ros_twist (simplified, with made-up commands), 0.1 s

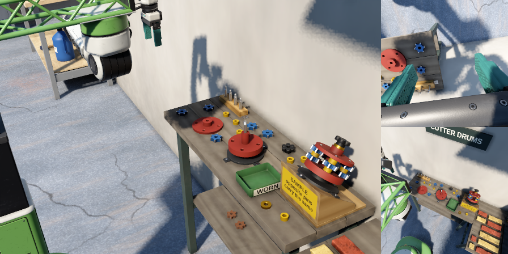R 640 428 317, 0 0 -100, 0 100 0, 94. Base. Camera -11 -1295 990, 36 78 -52, 89 -45 -7

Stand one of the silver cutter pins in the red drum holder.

twist: {linear: {x: 0.000, y: 0.000, z: 0.000}, angular: {x: 0.00, y: 0.00, z: 0.00}}
gripper: {position: 0.094}
cmd_vel: {linear: {x: 0.092, y: 0.042}, angular: {z: -0.05}}
